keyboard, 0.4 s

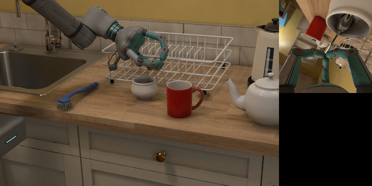R 61 463 1387, 78 41 -48, 53 -3 85, 8, tips 0 -14 161, 11 7 160, -11 7 160. Camera 1505, -1 38 93, 100 3 0

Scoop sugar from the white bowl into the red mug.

> f19 s1 i4 e1 j7 x8
